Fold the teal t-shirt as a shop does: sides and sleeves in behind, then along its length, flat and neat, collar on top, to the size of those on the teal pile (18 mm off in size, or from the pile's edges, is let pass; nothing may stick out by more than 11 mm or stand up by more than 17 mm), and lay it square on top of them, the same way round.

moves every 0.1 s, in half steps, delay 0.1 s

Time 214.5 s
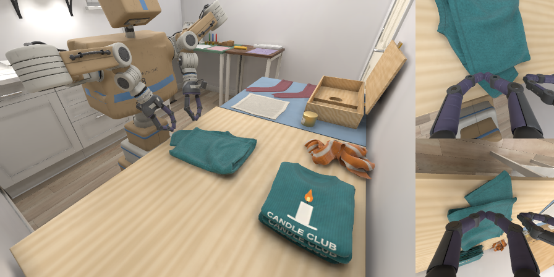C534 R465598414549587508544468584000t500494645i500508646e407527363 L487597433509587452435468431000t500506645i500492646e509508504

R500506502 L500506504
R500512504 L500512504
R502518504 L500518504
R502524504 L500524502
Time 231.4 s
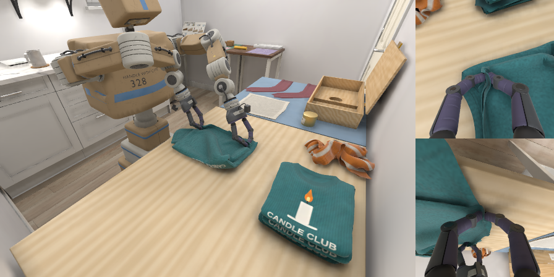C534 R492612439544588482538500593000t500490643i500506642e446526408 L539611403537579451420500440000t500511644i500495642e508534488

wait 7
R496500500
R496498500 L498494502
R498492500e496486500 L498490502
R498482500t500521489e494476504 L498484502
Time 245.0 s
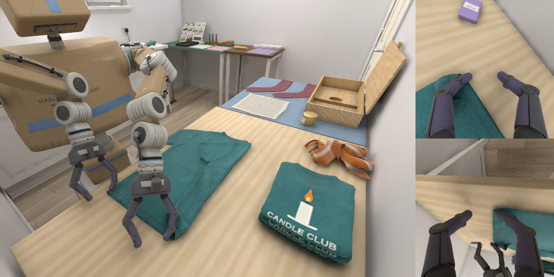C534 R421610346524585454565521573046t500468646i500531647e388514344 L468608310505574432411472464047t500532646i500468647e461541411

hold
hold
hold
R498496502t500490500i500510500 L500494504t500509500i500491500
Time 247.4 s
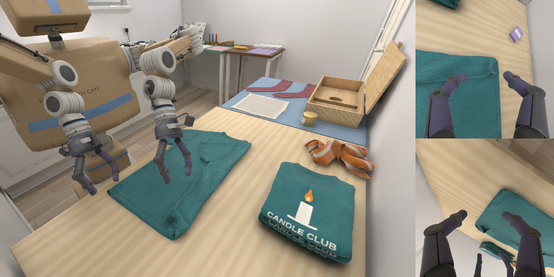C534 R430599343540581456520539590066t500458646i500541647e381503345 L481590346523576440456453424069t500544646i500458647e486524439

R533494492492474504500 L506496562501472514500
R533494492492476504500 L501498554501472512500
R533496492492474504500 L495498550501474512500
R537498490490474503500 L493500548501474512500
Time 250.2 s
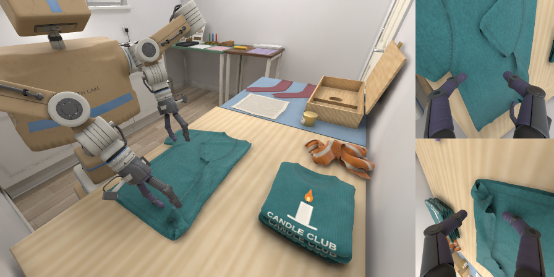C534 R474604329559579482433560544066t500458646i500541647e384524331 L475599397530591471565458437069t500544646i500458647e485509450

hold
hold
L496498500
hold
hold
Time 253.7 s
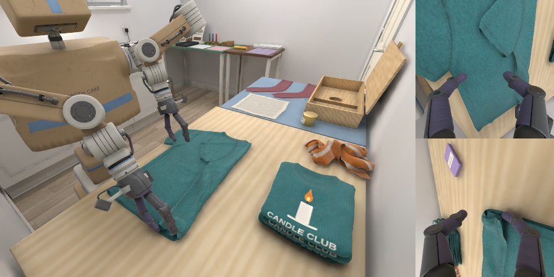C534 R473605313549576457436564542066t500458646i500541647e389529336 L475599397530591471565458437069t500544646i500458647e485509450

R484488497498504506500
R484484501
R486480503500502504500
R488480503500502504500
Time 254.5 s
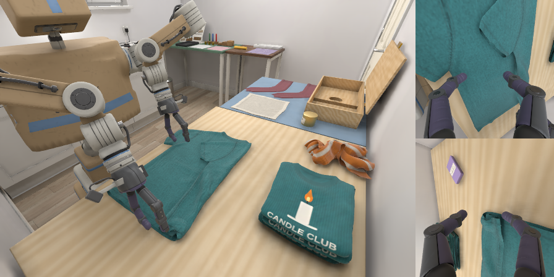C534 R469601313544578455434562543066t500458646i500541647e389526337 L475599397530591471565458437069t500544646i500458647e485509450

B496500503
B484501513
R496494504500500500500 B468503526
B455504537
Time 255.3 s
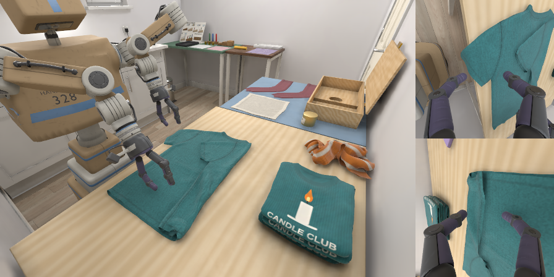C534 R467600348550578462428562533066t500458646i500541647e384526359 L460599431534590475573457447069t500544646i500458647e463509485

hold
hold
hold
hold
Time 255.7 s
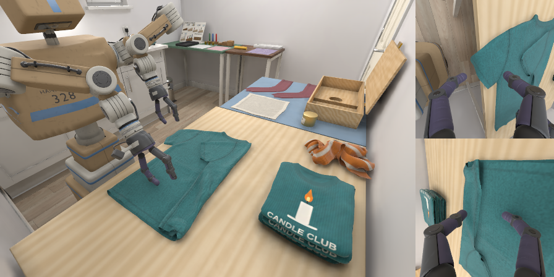C534 R468601349550578463428561532066t500458646i500541647e384526361 L460599432534591476574458447069t500544646i500458647e461509487

hold
hold
hold
hold
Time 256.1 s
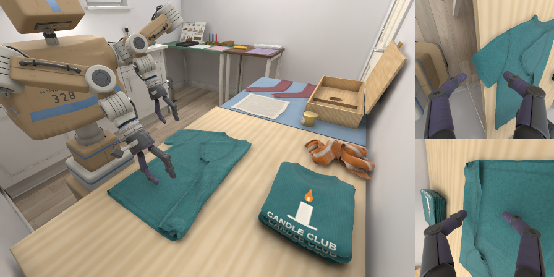C534 R468601349550578463428561532066t500458646i500541647e384526361 L460599433534591475574458448069t500544646i500458647e461509487

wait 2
R496496502t500503500i500496500 L498498500t500508500i500492500
R496496504t500510499i500485498 L498500500498500498500
R494496506t500504500i500494499 L498502500496500496500
R491496510502502500500t500499500i500502500 L500504500496500494500
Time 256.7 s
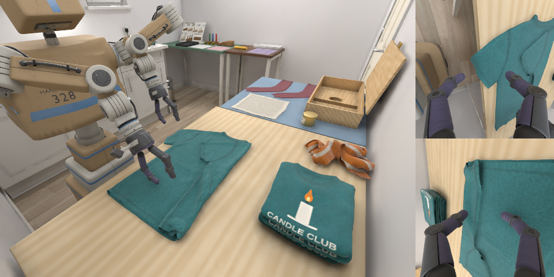C534 R467600350550578463428561532052t500464645i500533646e384525361 L460599433535590475574457448083t500550646i500451647e461509487

R489496511 L500508500494500492500
R487496515502502500500 L502512500493500490500e493502480
R485494517 L502516500493500490500e491500475
R485494519502502500500 L502516500495500490500e492504473
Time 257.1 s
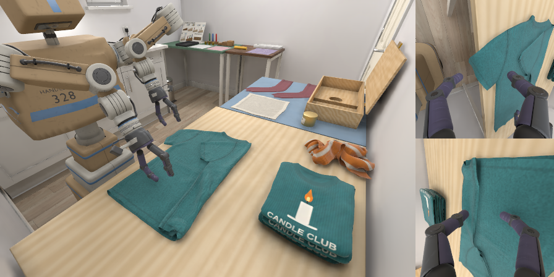C534 R466600353550579463428561534059t500461646i500537646e384524361 L461602433541587471571450450085t500551646i500450647e460509483

R485494523504502500500 L500518502495500490500e496514470
R484496525504502502500 L500522502493500490500e498520468
R482496525504502502500 L500526502491500487500e499530458
R480498527504502500500 L500530502491500487500e497534454
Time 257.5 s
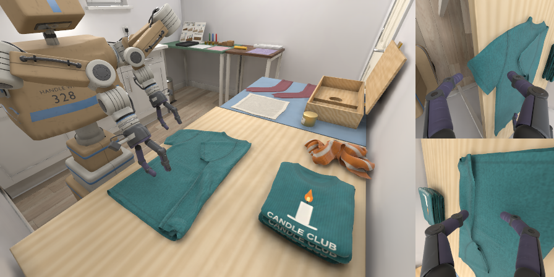C534 R463600357548580464428560536059t500461646i500537646e384523362 L462606433547582467567442453085t500551646i500450647e459513476

R480496527504504500500 L500530502493500490500e485528449
R480496529504504502500 L500530502493500490500e475522442
R480496531 L502526502493500490500e477524447
R480498529504502500500 L502522500494500492500e486530461
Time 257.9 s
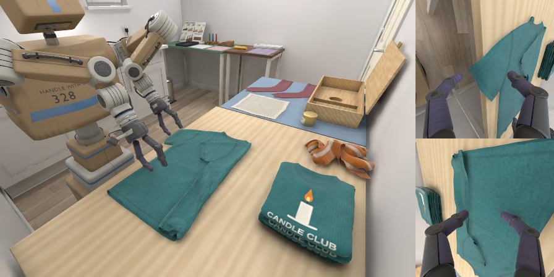C534 R459599363547581465429558539059t500461646i500537646e384522363 L463613433553576462562435456085t500551646i500450647e455518464

R480500531504504500500 L504514498496500494500
R480500531504504500500 L506508496498500496500
R482500531504502502500 L512502493498500496500
R480502529504502502500 L517502489498500496500
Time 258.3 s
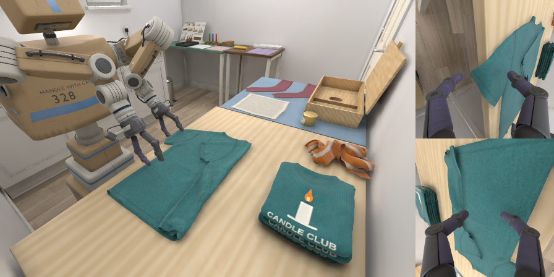C534 R456600370546582466430557542059t500461646i500537646e384521364 L464616432556573460559431458085t500551646i500450647e455521461

R480502529504504500500 L519502485
R482502529504504500500 L517500485498500498500
R482502527504502502500 L513500489
R482502525504502502500 L509498490
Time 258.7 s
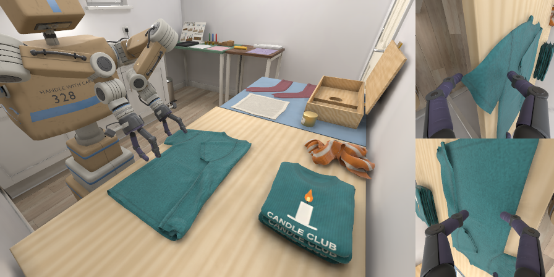C534 R452601376545583468430555545059t500461646i500537646e385522366 L469617429558571459558430459085t500551646i500450647e458523466

R483502521 L502494496
R485502521502502500500 L498490500
R487502521502502500500e503498512 L494486502
R489502517502502500500e501494512 L494482502
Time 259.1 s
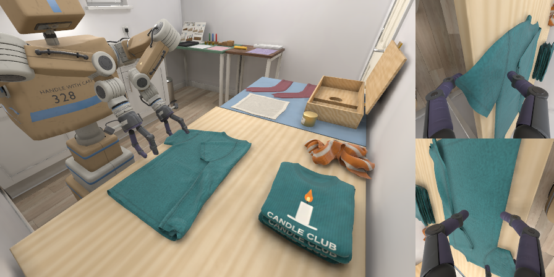C534 R450602380544584469430554547059t500461646i500537646e385521368 L470616428557571459558430459085t500551646i500450647e459522467

R489502513502502500500e499492510 L494480500
R491500510e500492508 L494482502
R494498506502500500500e500496504 L492482504
R494498504 L492482504
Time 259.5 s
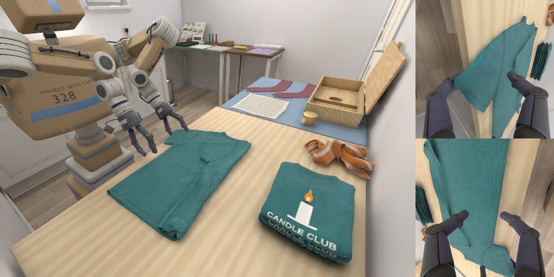C534 R448602383544584469431554548059t500461646i500537646e385519370 L470613429557571459558430459085t500551646i500450647e458519468

L492484504
L492482504
R498498502 L492482502
L492484502
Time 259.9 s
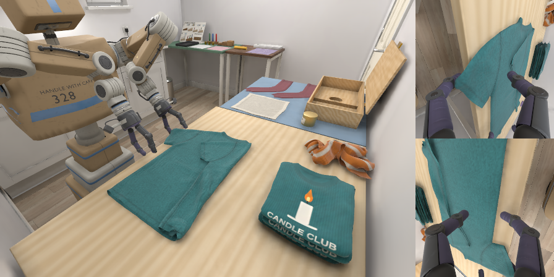C534 R448603383544585470431553549059t500461646i500537646e385520370 L469610429557571459558430459085t500551646i500450647e456516468

L492486504
L492486504
L494486502
L494486502
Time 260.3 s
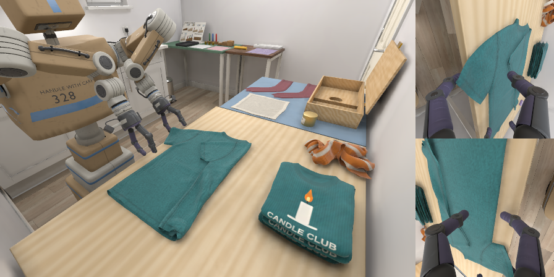C534 R448603384544585470431553549059t500461646i500537646e385520370 L468607430557571459558430459085t500551646i500450647e455513468

L494488502
L494488500
hold
L496494500
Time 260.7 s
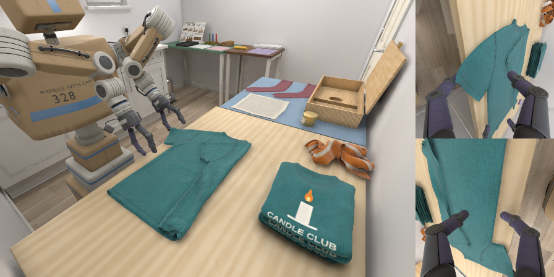C534 R448603384544585470431553549059t500461646i500537646e385520370 L467605430557571459558430459085t500551646i500450647e455512469

hold
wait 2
L498500502t500496500i500503500
L496502502t500489500i500513500
L496502502502500502500t500495500i500504500
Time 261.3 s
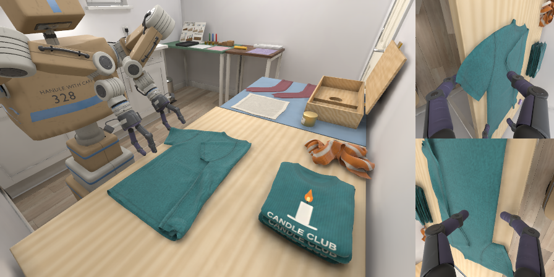C534 R448603384544585470431553549059t500461646i500537646e385520370 L467606430557571459558430459076t500547646i500454647e455512469

L494502502t500496500i500506500
L494502502t500488498i500518497
L492502502502500502500t500500499i500503500
L494500502t500497500i500505500
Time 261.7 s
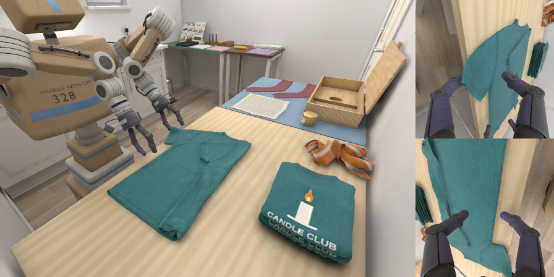C534 R448603384544585470431553549059t500461646i500537646e385520370 L467607430556572460559431458054t500537645i500467646e455513469

L494500502t500501501i500495501
L494502504502500502500
L494502504i500501500
L494502502502500502500t500496499i500508499
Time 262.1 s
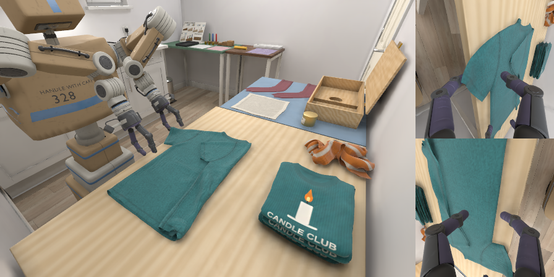C534 R448603384544585470431553549059t500461646i500537646e385520370 L466608431555574461560432457059t500539646i500463647e456513470

L494500502t500495500i500504500
L494500502500500502500t500493499i500508499
L494500502502500502500t500486497i500519495
L494502502502500502500t500497500i500504500
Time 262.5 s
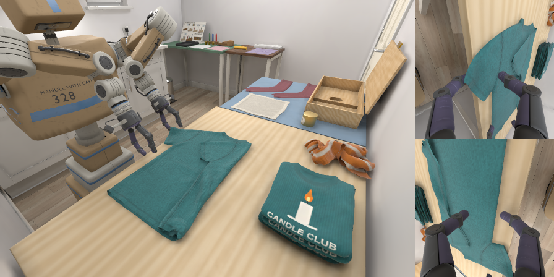C534 R448603384544585470431553549059t500461646i500537646e385520370 L465608431554575462561434457038t500529645i500475645e456513470

L494500502t500492499i500511498
L494500504502500502500t500502502i500493503
L494500504t500502501i500497502
L494502502502500502500t500501501i500495502
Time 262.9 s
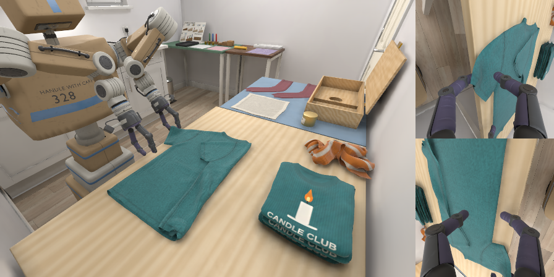C534 R448603384544585470431553549059t500461646i500537646e385520370 L465609432553576463562435456034t500527646i500476646e457513471

L494502502t500496500i500501500
L494500502500500502500t500494499i500508498
L492500504502500502500t500496500i500504500
L492500504502500502500t500495499i500508498
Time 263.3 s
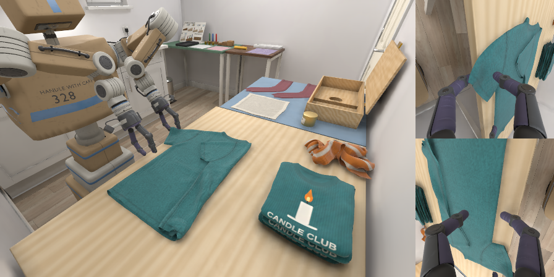C534 R448603384544585470431553549059t500461646i500537646e385520370 L464610432552577463563436455026t500522645i500480646e457514471

L494500502502500502500t500488496i500517494
L494502502t500499500i500502500
L494502502502500502500t500494498i500509497
L494500504t500501503i500495504
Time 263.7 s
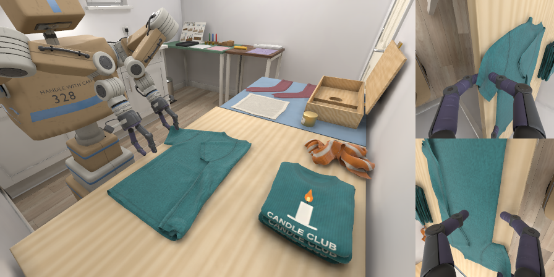C534 R448603384544585470431553549059t500461646i500537646e385520370 L463611432551578464564438455011t500516644i500489644e458514471

L494500504502500502500t500497500i500504499
L494500504t500501502i500497503
L494500502502500502500t500496499i500506499
L494500502t500488495i500516493
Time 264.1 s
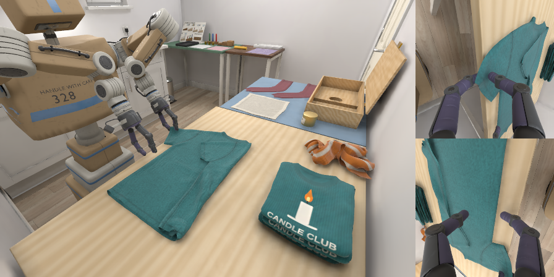C534 R448603384544585470431553549059t500461646i500537646e385520370 L463611433550579465565439454008t500514645i500490645e458514472

L494500502500500502500t500497501i500502501
L494500504502500502500t500502502i500496503
L494500502t500494498i500510496
Lt500482490i500527484
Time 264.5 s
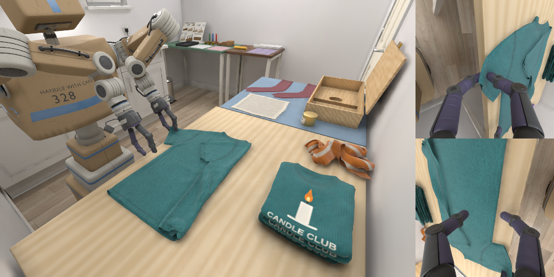C534 R448603384544585470431553549059t500461646i500537646e385520370 L462612434549580466566441453000t500510645i500493645e458515472

Lt500475486i500535476
Lt500476486
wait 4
L496492500500500502500
L498488500
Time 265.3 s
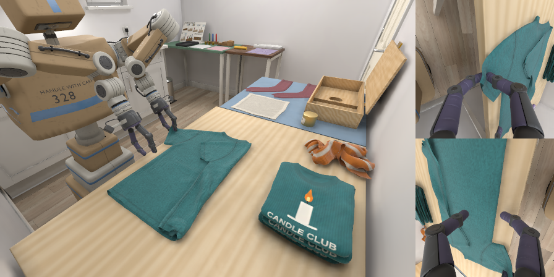C534 R448603384544585470431553549059t500461646i500537646e385520370 L462612433548581466566441453000t500509644i500494645e459514473

L500478498504500504500
L502470496506500506500
L506462494506498508500
L511458491507498510500e501472546
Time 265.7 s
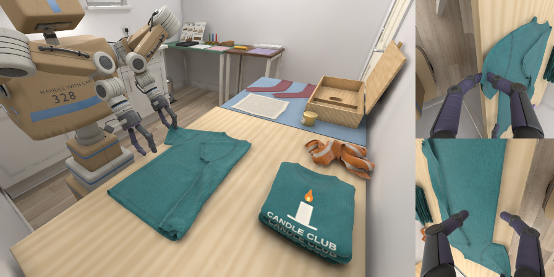C534 R448603384544585470431553549059t500461646i500537646e385520370 L463608433545583468568445452000t500509644i500494645e459510480

L513454489507500510500e499472546
L515450487507500512500
L519446485509500513500
L523444481509500515500
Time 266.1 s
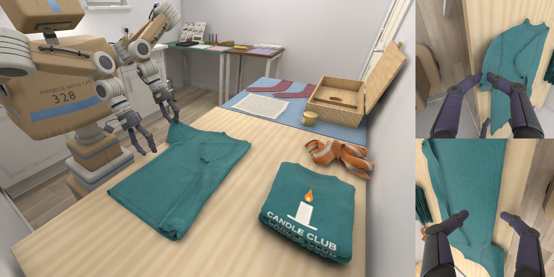C534 R448603384544585470431553549059t500461646i500537646e385520370 L466598431538588473573453450000t500509644i500494645e459505489

L525448477509500515500
L530450476509500515500
L532454476511500513500
L534458476511500513500
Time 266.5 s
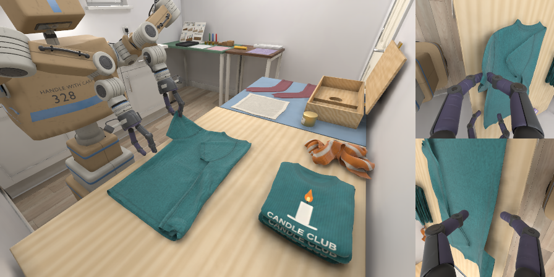C534 R448603384544585470431553549059t500461646i500537646e385520370 L472588426528594479577465447000t500509644i500494645e457502490

L536466476511500515500
L538468472511500515500
L534472474509500513500
L530476476507500510500
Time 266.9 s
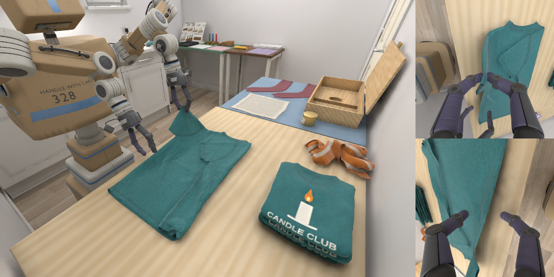C534 R448603384544585470431553549059t500461646i500537646e385520370 L480582421517598487580478444000t500509644i500494645e454502481

L521484483506500506500
L515488489504500504500
hold
L500496498
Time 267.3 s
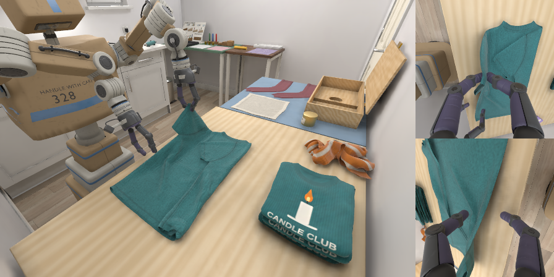C534 R448603384544585470431553549059t500461646i500537646e385520370 L484579418512599491581485443000t500509644i500494645e452503475

hold
hold
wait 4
Re504514494
Re507526488
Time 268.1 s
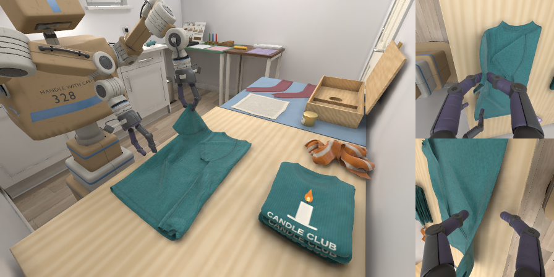C534 R448603384544585470431553549059t500461646i500537646e385520370 L484579418512599491581485443000t500509644i500494645e452503475

Rt500502500i500498500e507528488
R498500500t500510499i500485498
R500502500498500498500t500502500i500497500e504504506
R504508500496502496500t500513498i500482496e503498514
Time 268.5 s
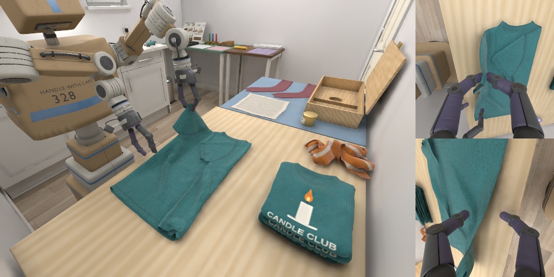C534 R448603384544585470431553549047t500467645i500530646e386523369 L484579418512599491581485443000t500509644i500494645e452503475

R506510500494502494500t500498501i500505501e505502516
R510512501494500492500e507510514
R512510497495500490500e508516508
R514506495493500490500e506518504
